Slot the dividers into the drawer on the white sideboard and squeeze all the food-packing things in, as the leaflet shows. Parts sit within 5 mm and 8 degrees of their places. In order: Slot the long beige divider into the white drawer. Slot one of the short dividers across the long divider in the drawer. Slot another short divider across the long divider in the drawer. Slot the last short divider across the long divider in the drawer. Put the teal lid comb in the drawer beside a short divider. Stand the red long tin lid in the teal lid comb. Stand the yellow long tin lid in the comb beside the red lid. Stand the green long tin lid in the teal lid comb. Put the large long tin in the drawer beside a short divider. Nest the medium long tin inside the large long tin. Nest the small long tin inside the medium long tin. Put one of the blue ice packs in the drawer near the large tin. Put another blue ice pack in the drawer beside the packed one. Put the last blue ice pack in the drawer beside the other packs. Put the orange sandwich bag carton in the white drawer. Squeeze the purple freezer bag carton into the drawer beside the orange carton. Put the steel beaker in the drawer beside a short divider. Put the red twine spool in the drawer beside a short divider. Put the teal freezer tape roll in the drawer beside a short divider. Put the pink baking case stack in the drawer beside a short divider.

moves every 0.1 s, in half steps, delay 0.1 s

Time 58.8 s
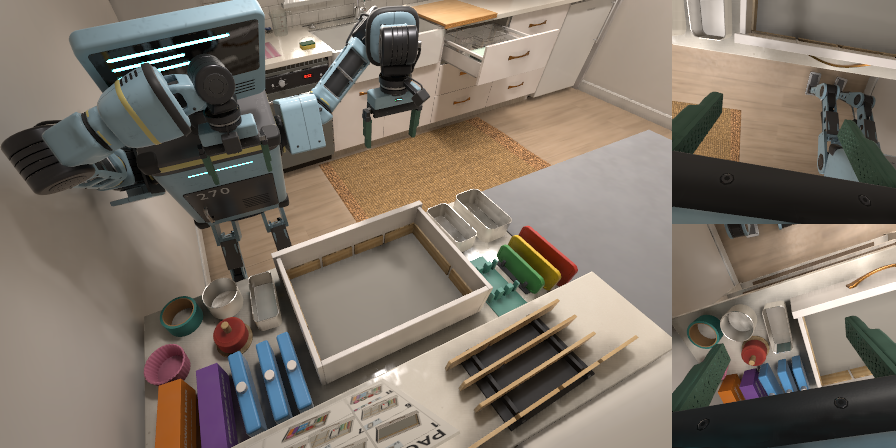C547 R441613397500600500595500532110e374576366 L529615427499600500405499468110e524574502

hold
B500501499
B499503497
B498506494
B496509491
B495512487
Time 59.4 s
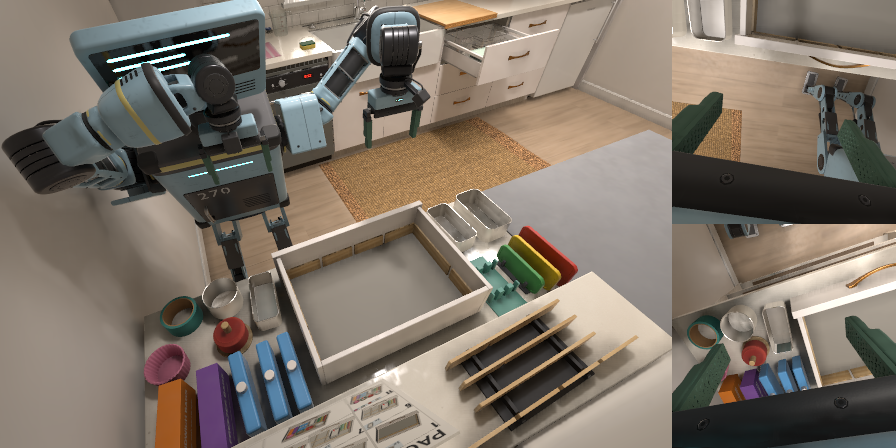C547 R441613398500600500595500531110e374576367 L529615426499600500405499468110e525574502

B494515484
B494518482
B493521479
B492524476
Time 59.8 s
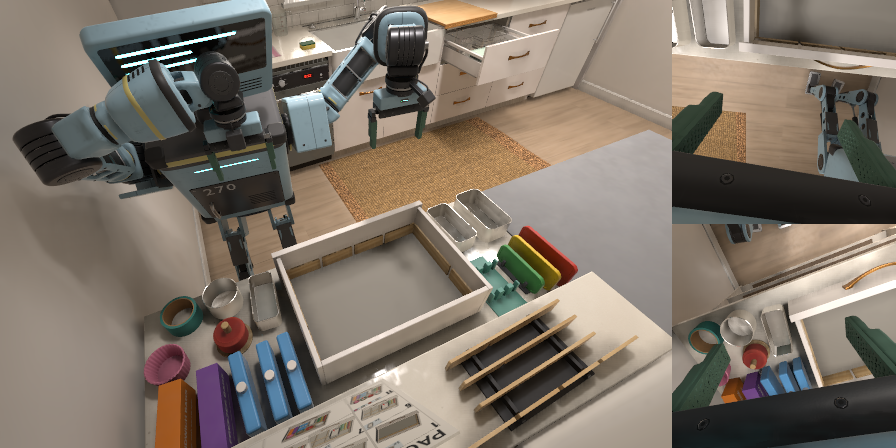C547 R444613400500600500596500527110e375576373 L533615425499600500404499473110e532574501

B491526474
B490528471
B490531469
B489533467
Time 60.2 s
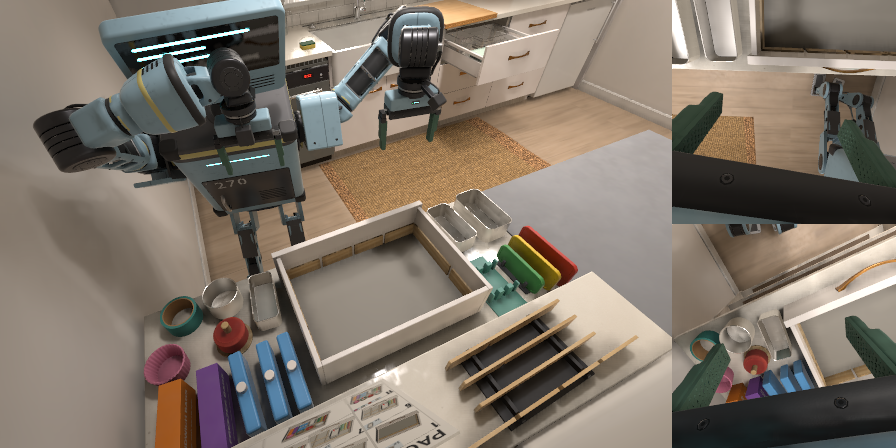C547 R448613405500600500598500519110e377576383 L539615422499600500402499480110e544574498

B488534465
B488536463
B488538462
B487538462
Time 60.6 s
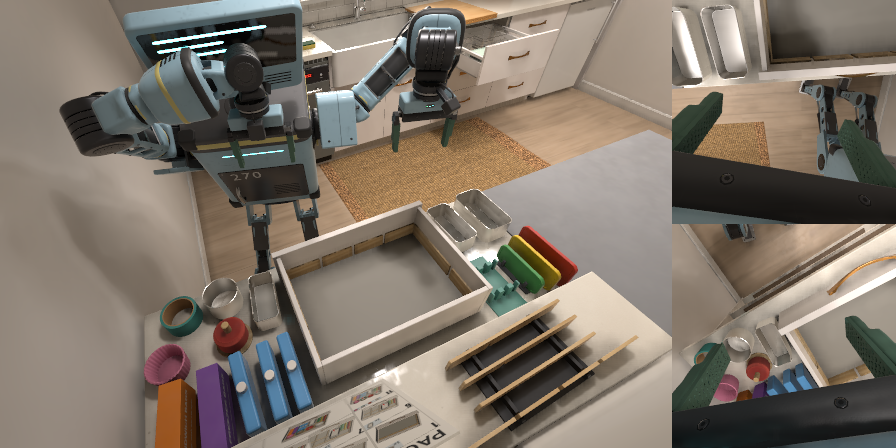C547 R454613409500600500600500509110e381576395 L546615418499600500400499491110e559574492

B487539461
B487540459
B487540459
B486540459
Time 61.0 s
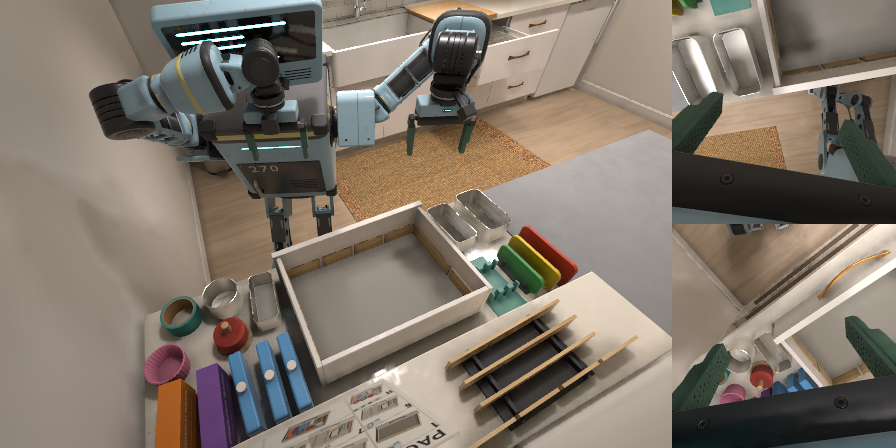C547 R462612414500600500600500497110e388576409 L554615411499600500400499503110e576574484

B486540459
B487540459
B487539461
B487539461
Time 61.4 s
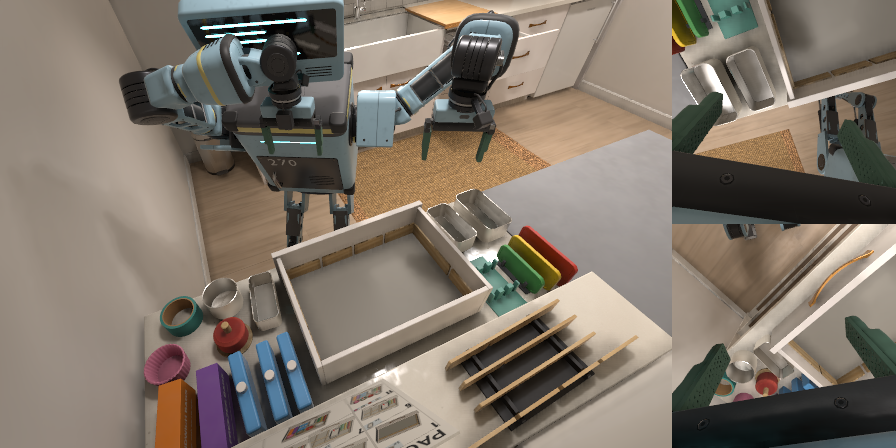C547 R472612419500600499599500483110e399576425 L563615403499600500401499516110e596574471

B487538461
B488537462
B488536464
B489534466
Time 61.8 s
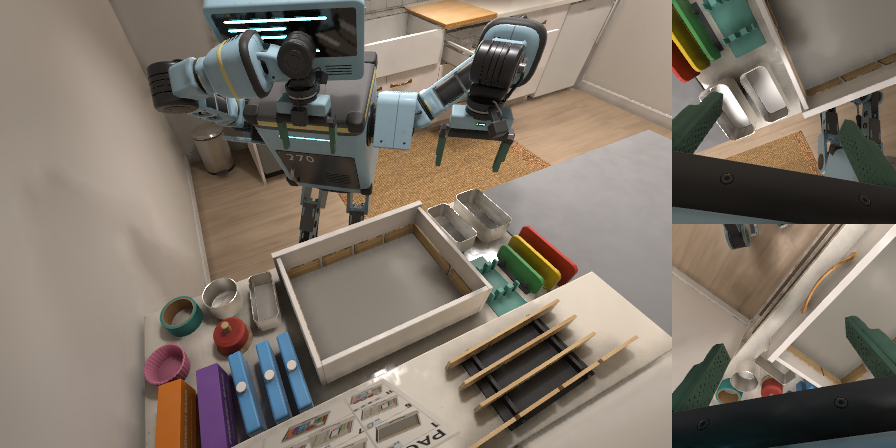C547 R479612421500600500596500473110e406576433 L568615396499600501403499526110e606574462

B489532468
B490529470
B491527472
B491525475
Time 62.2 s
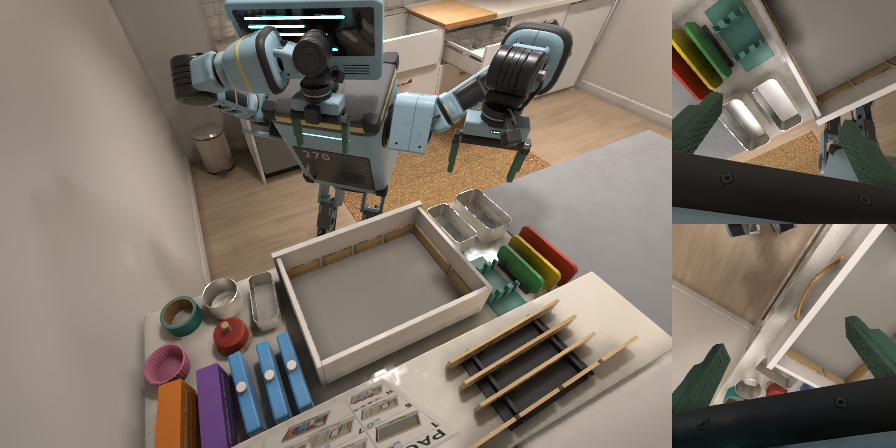C547 R487613423500600500593500464110e415576442 L573615389499600501407499535110e617574451

B492522478
B493519480
B494517482
B495514486
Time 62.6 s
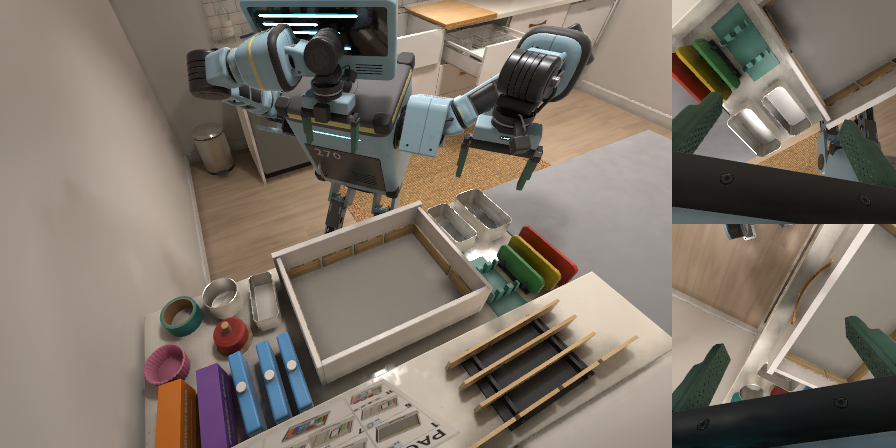C547 R492613423500600500591500458110e421576448 L576615384499600501409499542110e624574442

B496511489
B497508492
B498505495
hold
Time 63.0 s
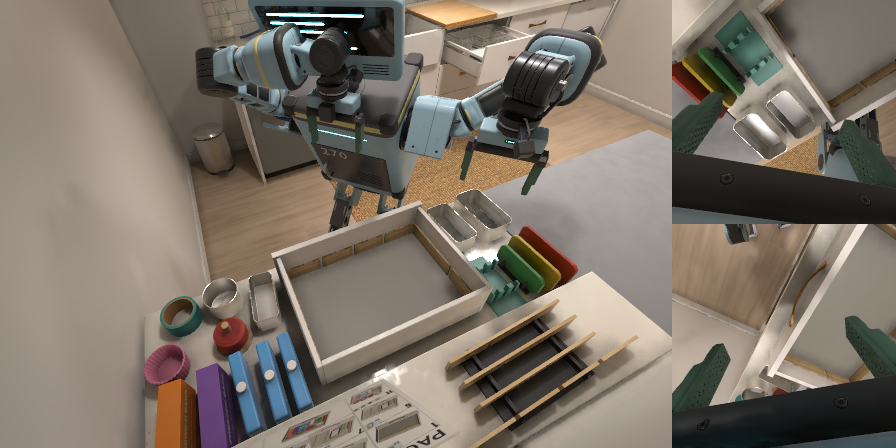C547 R495613423500600500589500454110e425576450 L577615381499600501411499545110e627574438

hold
hold
hold
L505500497
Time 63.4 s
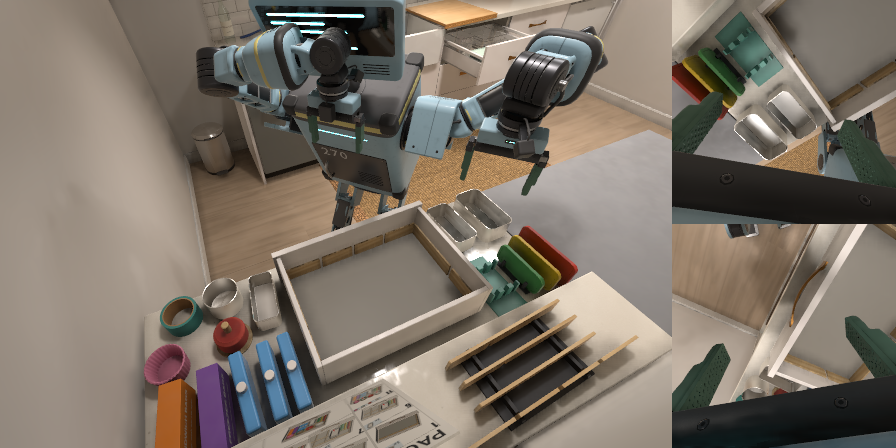C547 R495613423500600500589500454110e425576450 L577615381499600501411499545110e628574437

L512502496499500503500
L519504492498498505500
L524506490498498505500
L532508488499498507500
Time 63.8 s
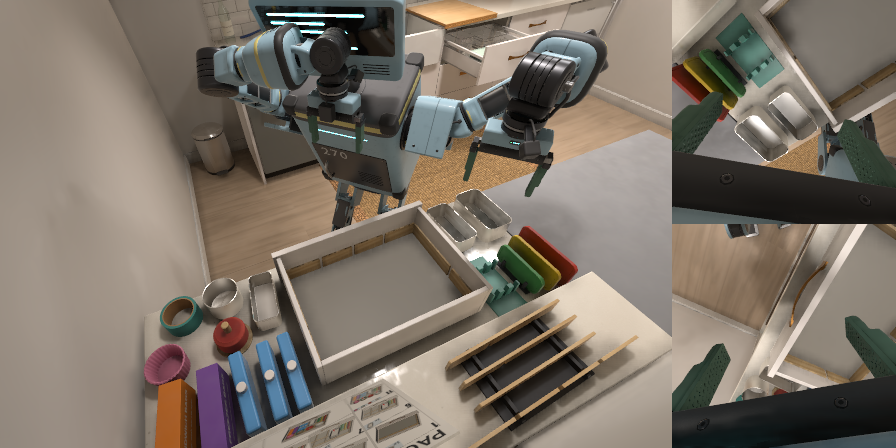C547 R495613423500600500589500454110e425576450 L579615380497600500411498545110e630577438

L537512485498500510500
L543518482497500511500
L545522478497500511500
L544526477498502510500
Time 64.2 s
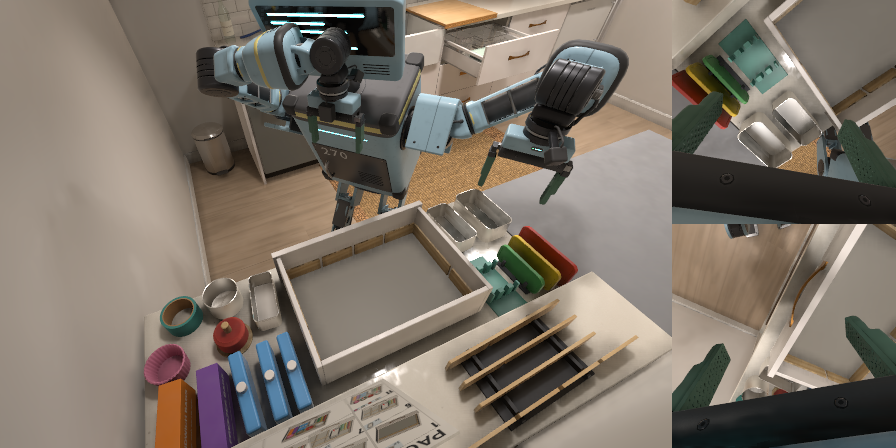C547 R495613423500600500589500454110e425576450 L586618377490600499411492545110e635584438

L541534476499502512500e525552496
L541542474499504512500e527562490
L537546471499506512500e523566483
L531550468498508510500e517564477
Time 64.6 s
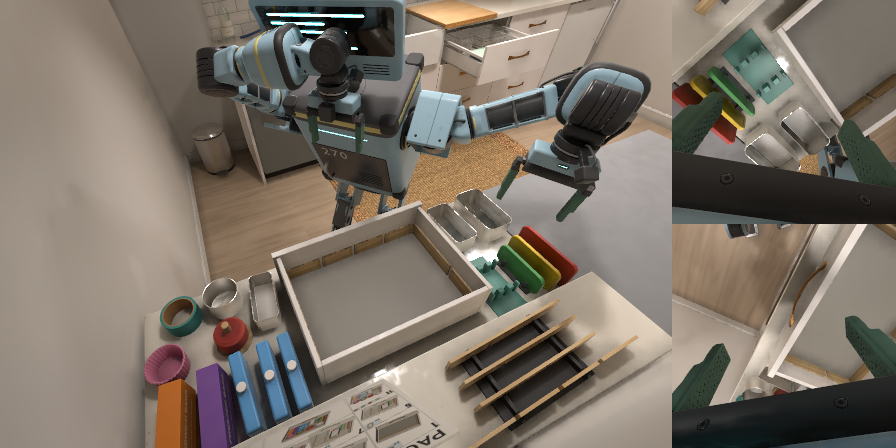C547 R495612424500600500589500454110e425576451 L596626371480598498413484547110e642600436

L522556465500512509500e512566471
L513556464501514506500e506562465
L503556462500516504500e501560459
L495554460499518503500e495554457
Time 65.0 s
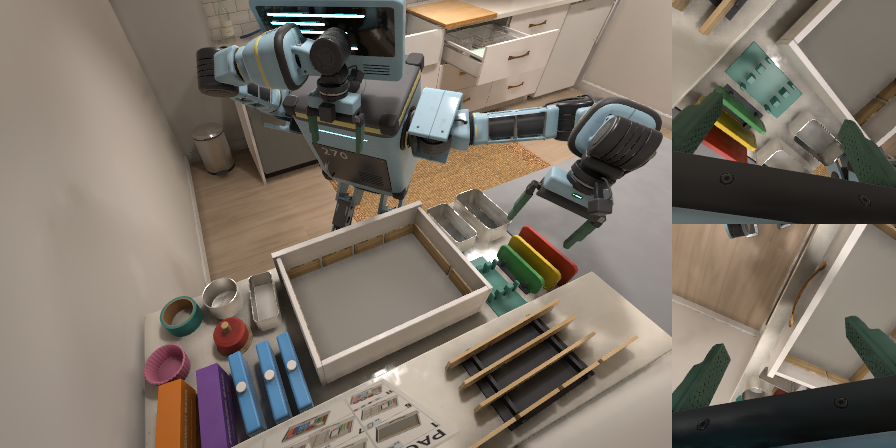C547 R495613423500600500589500454110e425576450 L600636364474597500418478554110e644610431

L487552459501520502500e488550447
L482548457499522498500e484546445
L477540456498522496500e479530448
L473534458497522495500e476520447
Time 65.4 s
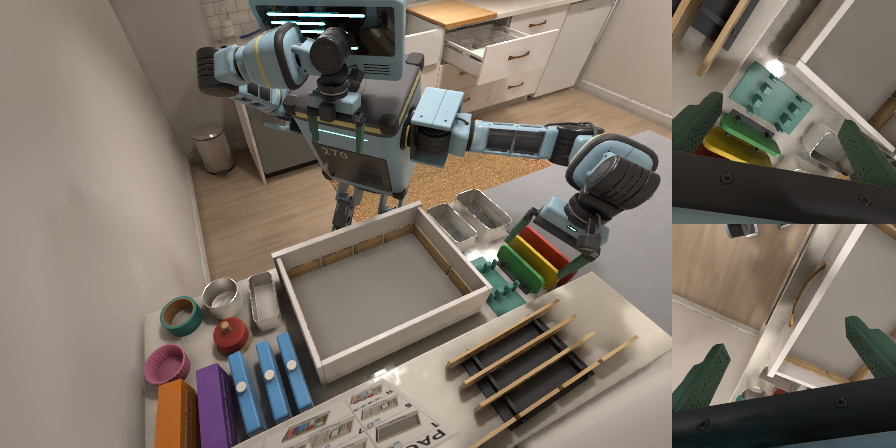C547 R495612423500600500589500454110e425576451 L598647355473596504428478565110e641621421

L470526460497522490500
L470518461494522489500
L473512462494522489500e471504454
Re499494503 L475506466495520487500e472492460
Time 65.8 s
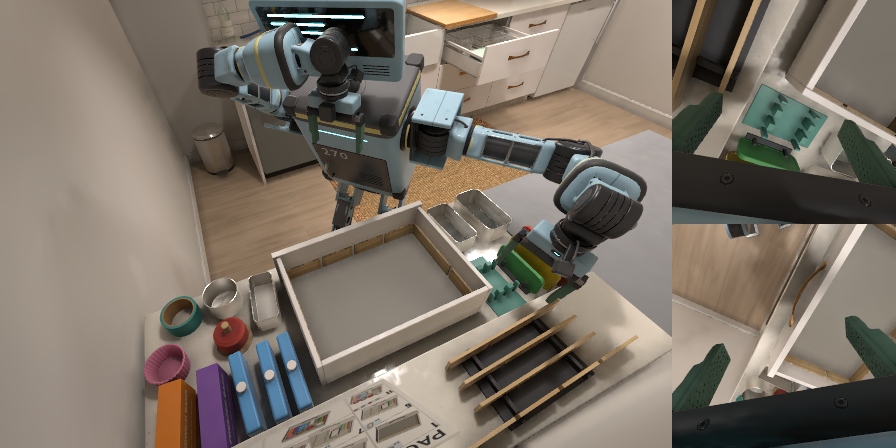C547 R495613423500600500589500454110e426576450 L591653346480598505439483577110e636625409

L476502467495518487500e475488461
L478496467494518485500e473488462
L482490471493516486500e475484470
Re501504497 L489492479496512488500e483486480
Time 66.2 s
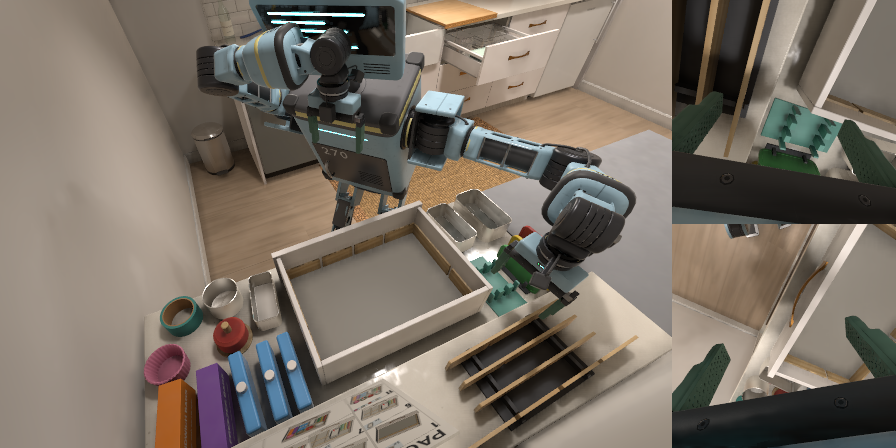C547 R495613423500600500589500454110e425575451 L586653338491600503450493586110e628623400

L491492482497508490500e483488482
L493492486495506491500e485492485
L494492489496506493500e494492492
L497498495498504496500e494494494
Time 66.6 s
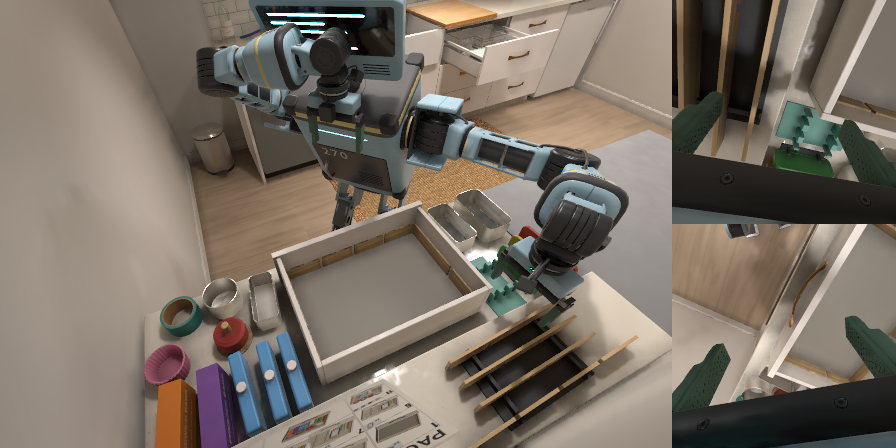C547 R495612423500600500589500454110e425576451 L584651335498600501455499589110e626621397

Le498498496
hold
L500498500
L500498500
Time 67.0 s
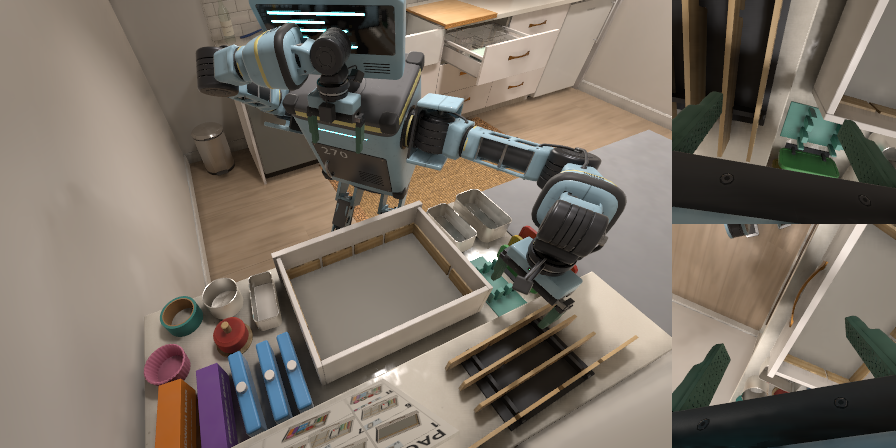C547 R495613423500600500589500454110e425576450 L584651334500600500456500590110e625620396

L500500500500500500460
L501490493499500498460
L503472480496500497460
L506476452491500496460
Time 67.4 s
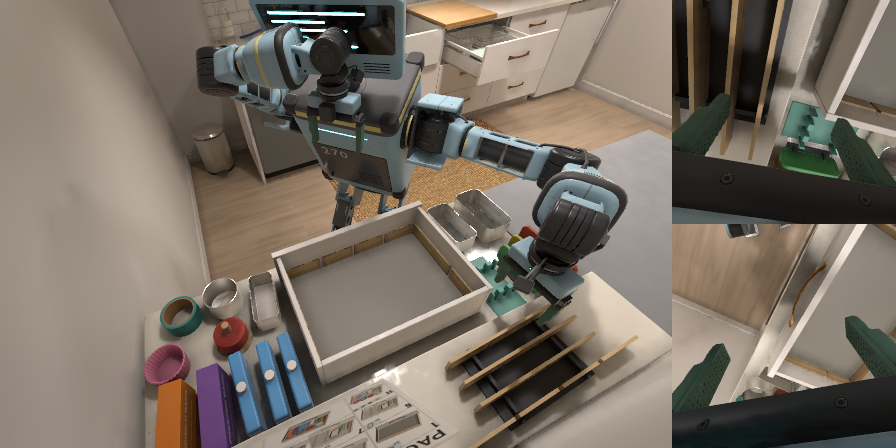C547 R495613423500600500589500454110e425576450 L584649333501600499456501590089e625620396

L512502421486500494460
Re501500502 L517520400481500490461e463490470
L518526393478500489500e461490469
L519522395477502492500
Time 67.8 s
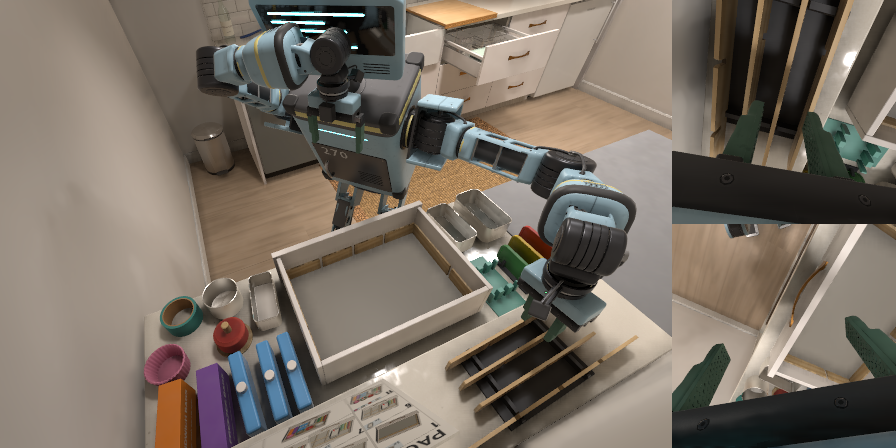C547 R495613423500600500589500454110e425576451 L586650316506599489457513589031e618618390

L518522398479502491500
L515528417482500491500
L508532442487500493500
L506526469493500495500
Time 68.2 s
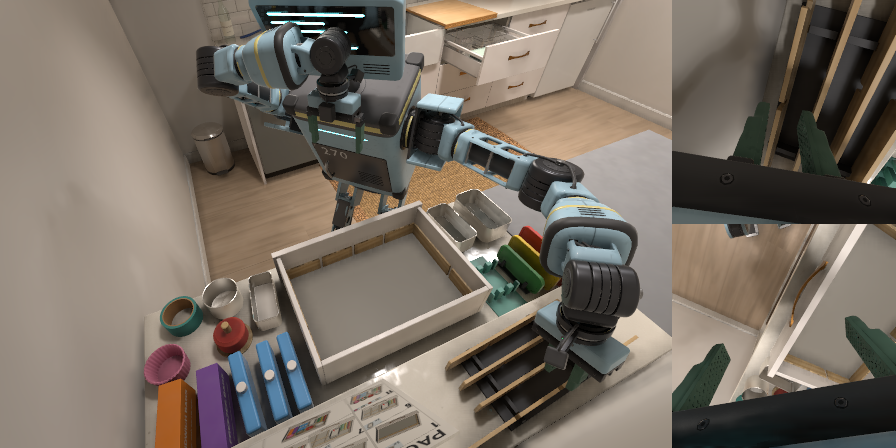C547 R495613423500600500589500454110e426576451 L589655297511596476458526587028e608617383

hold
L501502497
L500500500498500501500
hold
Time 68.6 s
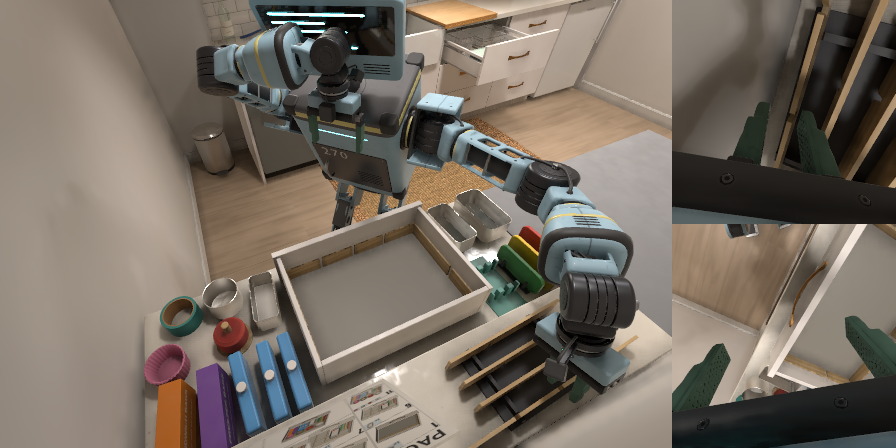C547 R495612424500600500589500454110e425576451 L590657294512596474459529586028e606618382

hold
L500504500
L494522501
L489542501500500500486
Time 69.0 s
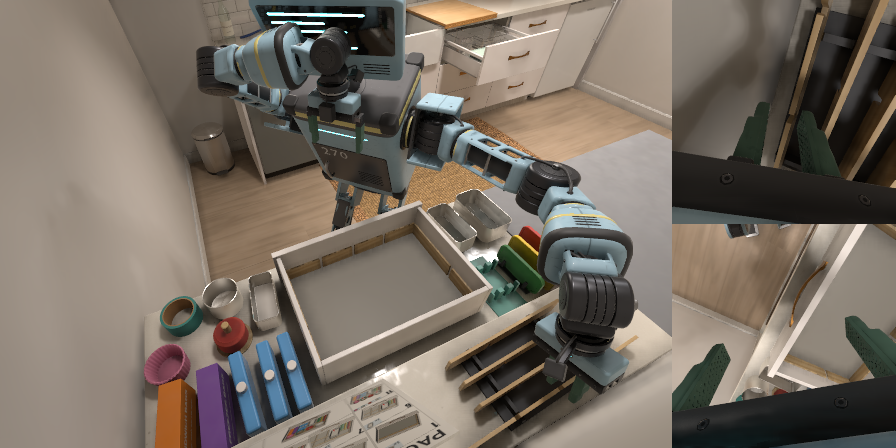C547 R495613423500600500589500454110e425576451 L590658294512596473459529586028e607619382

L492552502503500501500
L496546505504500503500
L494532510513500507500
L493516517524500510500
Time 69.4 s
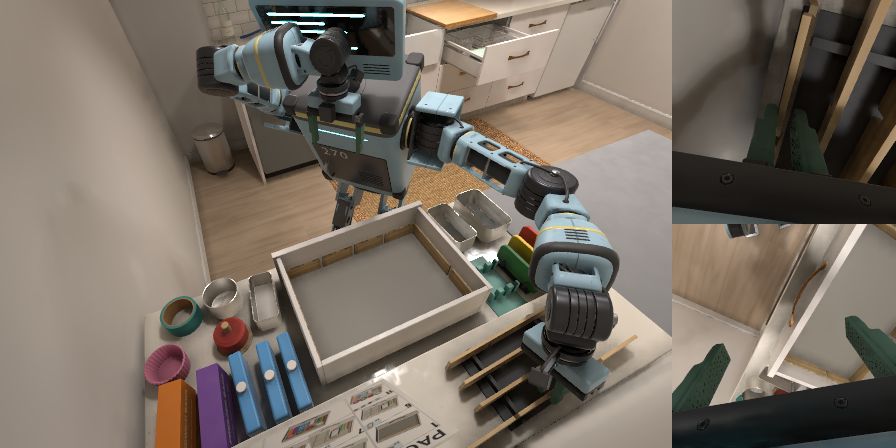C547 R495613423500600500589500454110e425576451 L588668295511596476459527587014e607622382

L491506521527500513500
L489506522526500511500
L491504518523500508500
L493504513517500507500
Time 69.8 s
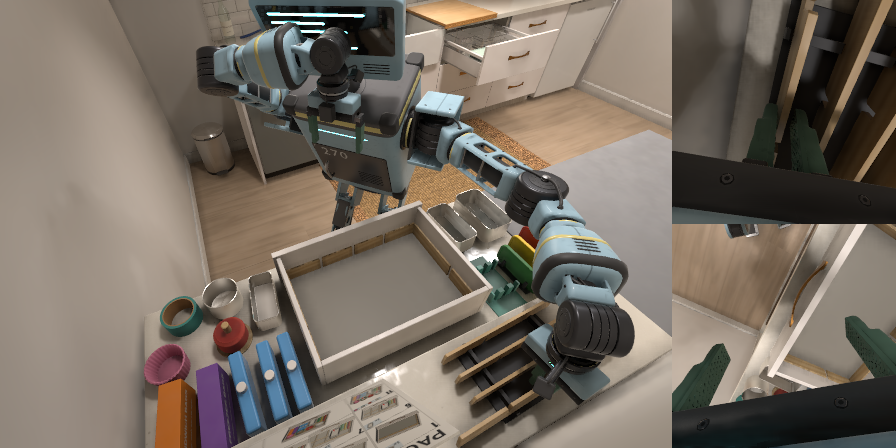C547 R495613423500600500589500454110e425576451 L586670299503600495457506590014e601623379

L497502506509500504500
hold
hold
L500500500500500500486
hold
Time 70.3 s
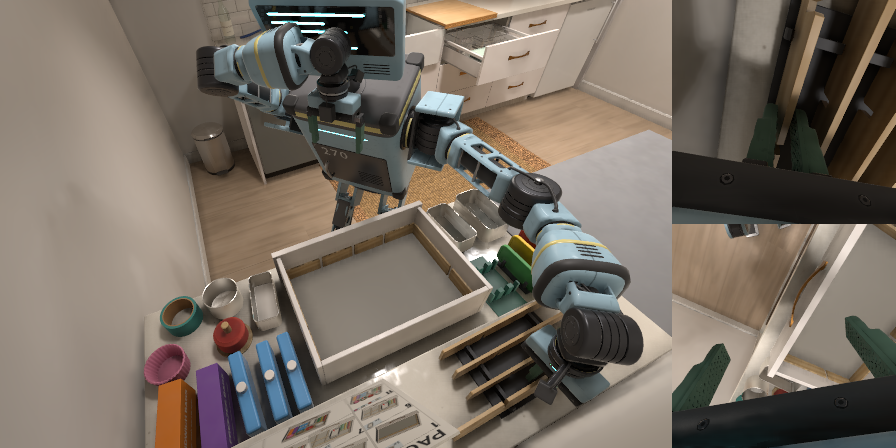C547 R495613423500600500589500454110e425576451 L586670300500600500457500590014e597622377

hold
hold
L500494500
L500470500
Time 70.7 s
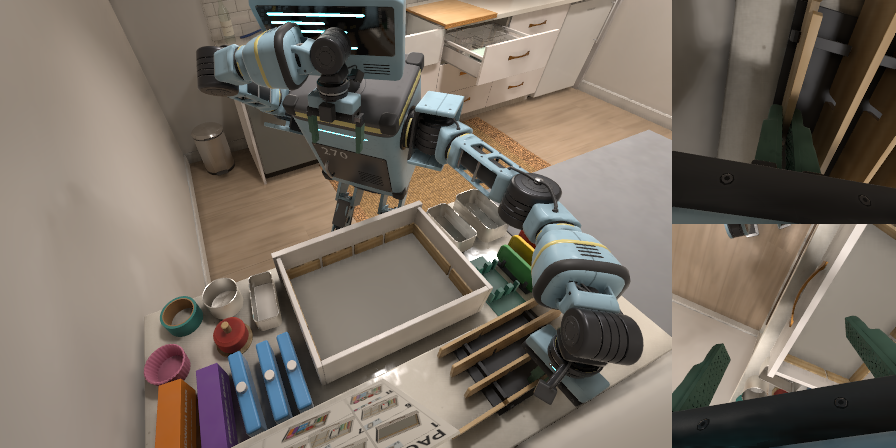C547 R495613423500600500589500454110e425576451 L585670300500600501457500590005e597622377

L500442500
L496420502e488458502
L490416510
L471436527500504500500
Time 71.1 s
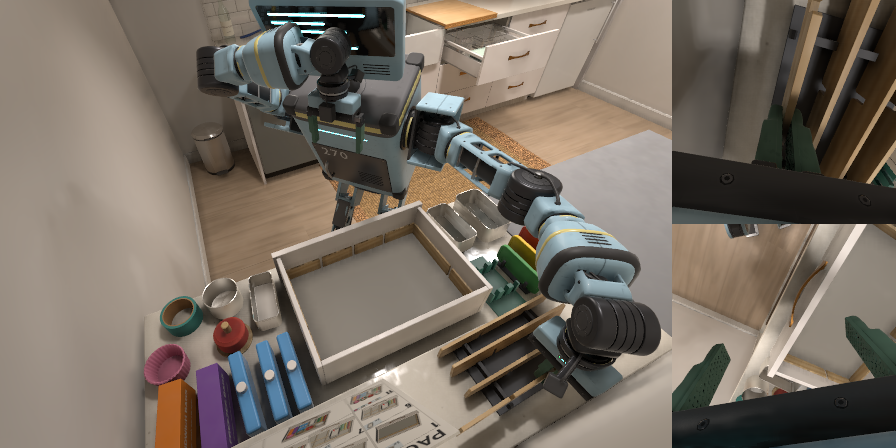C547 R495613423500600500589500454110e426576451 L585660300500600500457500590005e595617376

L447460541500508500500
L434486555500510500500
L425502564500512500500
L420512567503512501500
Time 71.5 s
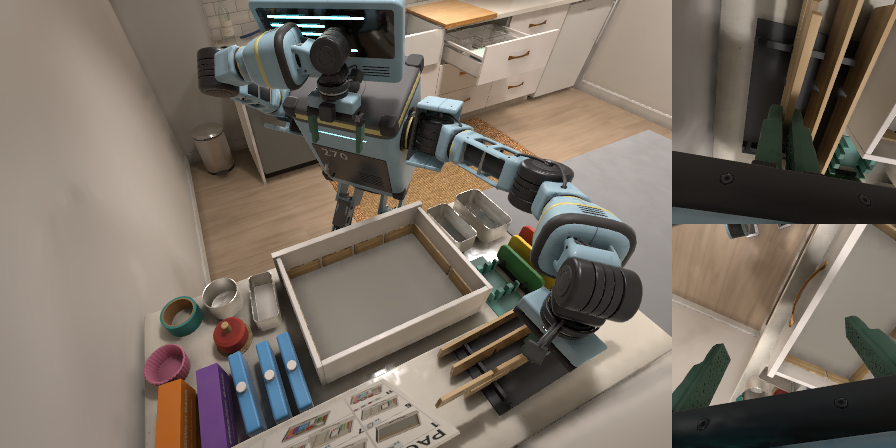C547 R495613424500600500589500454110e426576451 L576650309501600500461501592005e601614380

L418514568503512501500e518506509
L418512568501512502500e512500505
L418512568501510502500
L419514570503510501500
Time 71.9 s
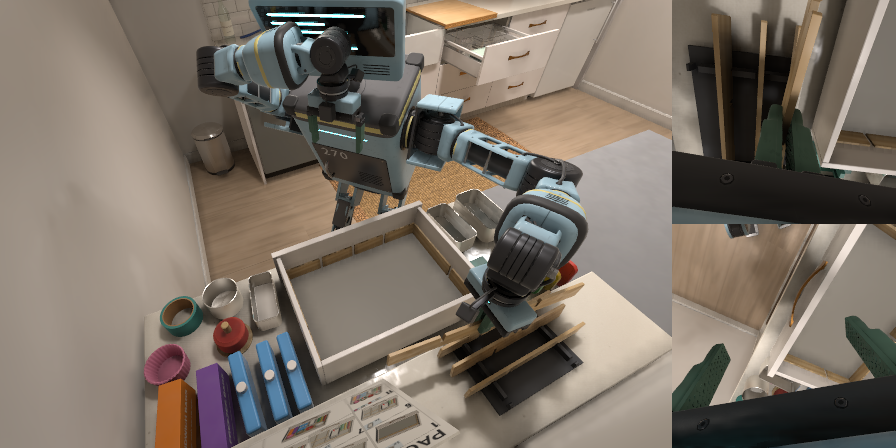C547 R495612423500600500589500454110e426576451 L559652323501600499470501595005e607616382

L417512569503512501500
L417512569500512500500
L417512569500512500500e478496489
L418510568500512500500e473492487
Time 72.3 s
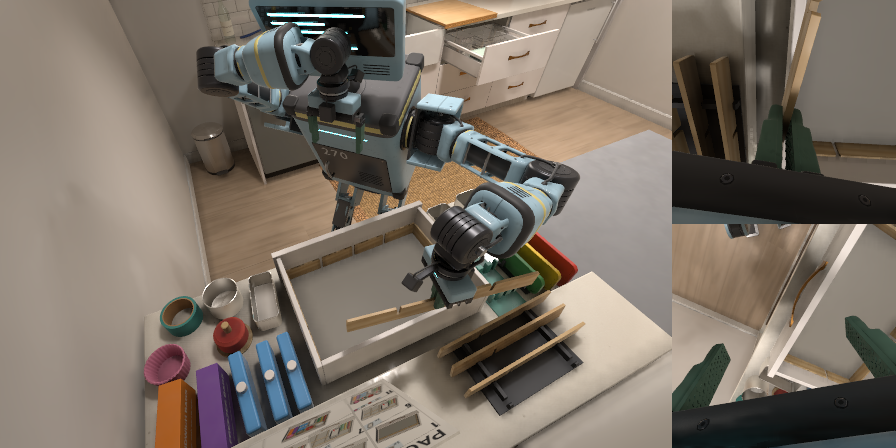C547 R495613423500600500589500454110e426576451 L542655338501600500478501597005e605617381

L419510565501512502500e461494482
L423516564503510501500e458500481
L430522560502510499500e459500483
L446536547500508500500
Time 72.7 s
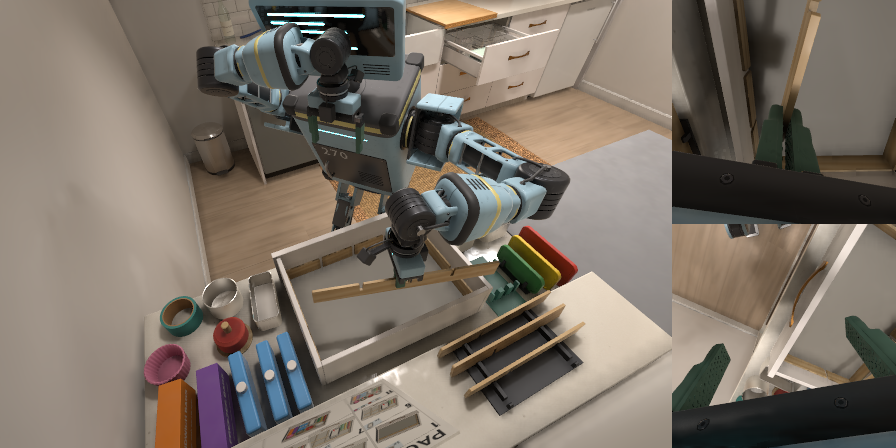C547 R495613423500600500589500454110e425576451 L525657353501600500486500599005e597616377

L466552529
L484564513501502502500
L495566503
L500562500500500500500
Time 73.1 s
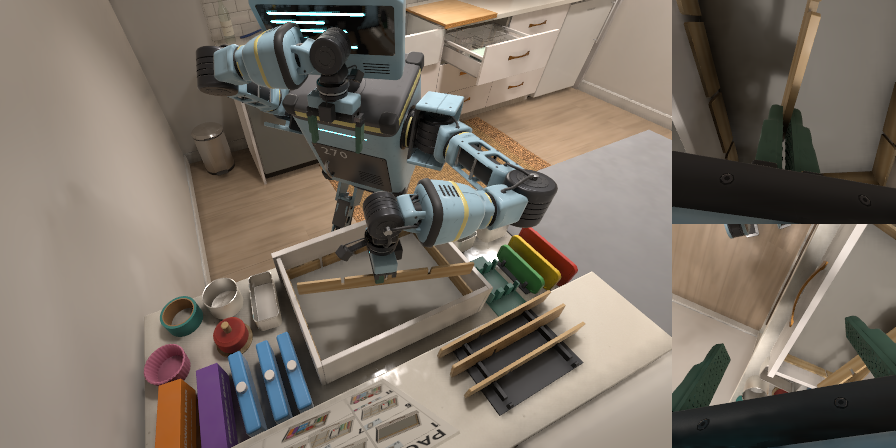C547 R495613423500600500589500454110e425575451 L516668360500600500490500599005e593620375

L500554500
L500536500
hold
hold
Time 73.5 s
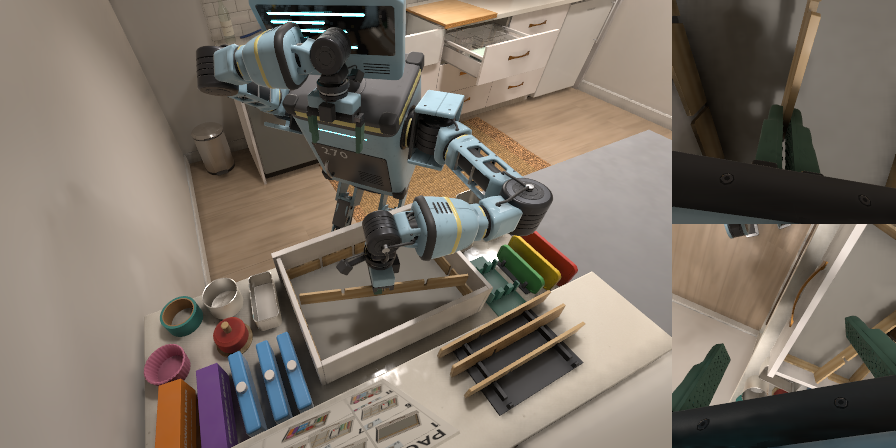C547 R495613423500600500589500454110e425575451 L516679360500600500490500599005e593625375

hold
L502500499500490500500
L501500497500480500500
L500500496500472500500
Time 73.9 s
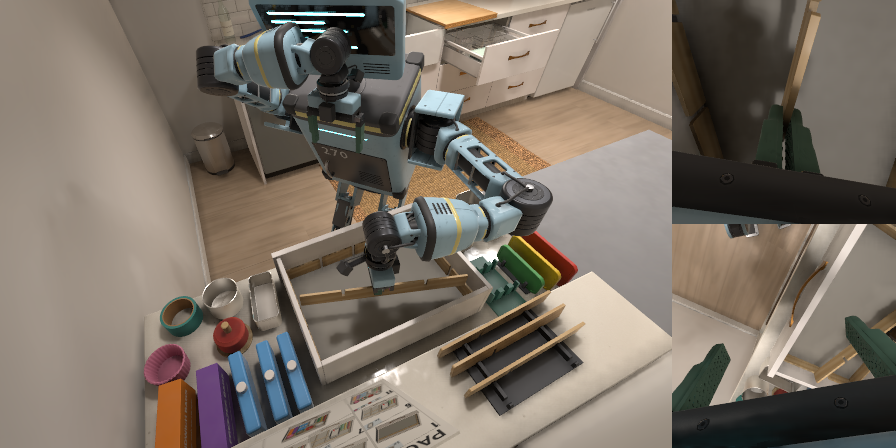C547 R495613423500600500589500454110e425575451 L516679360500600500485500599005e593625375

L500500496500468500500e497492499
L501500497500472500500
L499502498500480500500
L499510498500488500500
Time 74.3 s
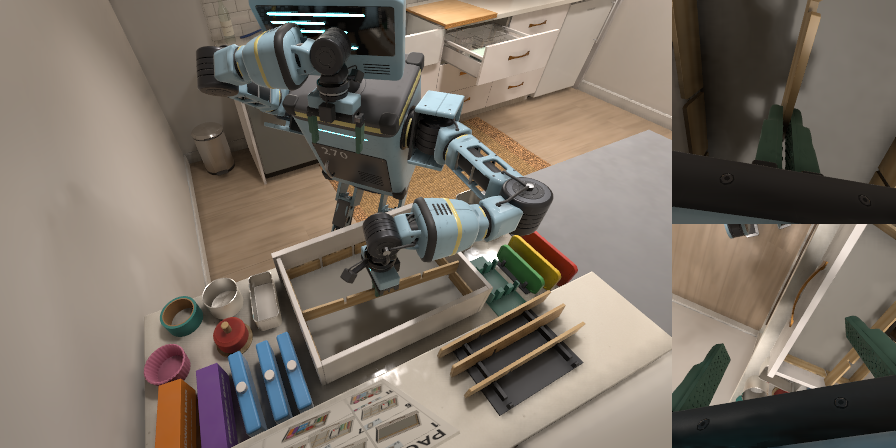C547 R495613423500600500589500454110e425576451 L516680359500600500465500594005e593624375

L501518497
L500524496
L497528499
L500534500
